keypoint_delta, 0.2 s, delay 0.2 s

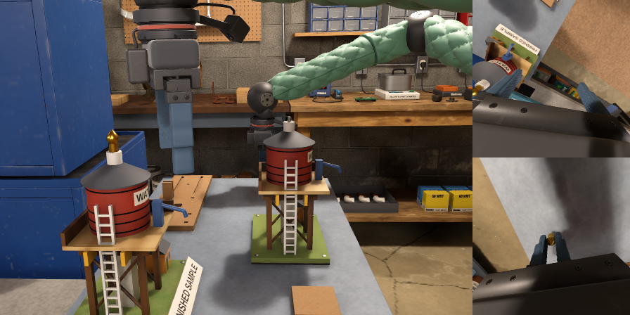R 70 361 1215, 0 100 0, -5 0 -100, 17. L -73 118 485, 0 100 0, 28 0 -96, 110. Base. Camera 416, -1 26 97, 100 2 0

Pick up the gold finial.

R506439418499500482501499515 L500500500
